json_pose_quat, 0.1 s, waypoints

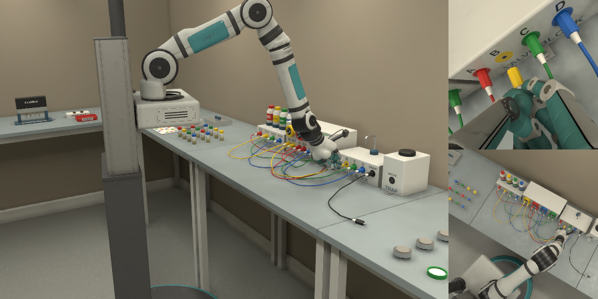R 694 -51 52, 62 16 -77, -74 -20 -64, 17, tips 0 30 95, 9 -2 147, -2 -7 133, 7 -12 113, -10 -2 148. Base. Camera -125 -1477 578, 25 93 -27, 96 -27 -3
{"arm": {"position": [0.694, -0.051, 0.052], "rotation": [0.271, -0.745, 0.573, -0.209], "gripper": 0.017, "thumb": [0.000, 0.030, 0.095], "index": [0.009, -0.002, 0.147], "middle": [-0.002, -0.007, 0.133], "ring": [0.007, -0.012, 0.113], "little": [-0.010, -0.002, 0.148]}, "base": [0.000, 0.000, 0.000]}

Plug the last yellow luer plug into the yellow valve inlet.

{"arm": {"position": [0.700, -0.048, 0.053], "rotation": [0.271, -0.744, 0.574, -0.209], "gripper": 0.019, "thumb": [0.000, 0.028, 0.099], "index": [0.003, -0.002, 0.144], "middle": [-0.003, -0.008, 0.133], "ring": [0.010, -0.014, 0.107], "little": [-0.003, -0.001, 0.145]}}
